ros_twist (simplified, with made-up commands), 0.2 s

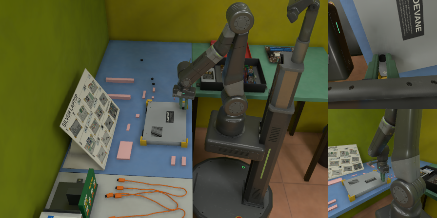R 309 -1 41, 0 0 -100, 100 -1 0, 14. Base. Camera 96 1314 1151, 18 -74 -65, -97 -24 0

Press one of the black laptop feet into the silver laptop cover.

twist: {linear: {x: 0.003, y: 0.000, z: 0.026}, angular: {x: 0.01, y: -0.01, z: 0.00}}
gripper: {position: 0.024}
cmd_vel: {linear: {x: 0.000, y: 0.000}, angular: {z: 0.00}}
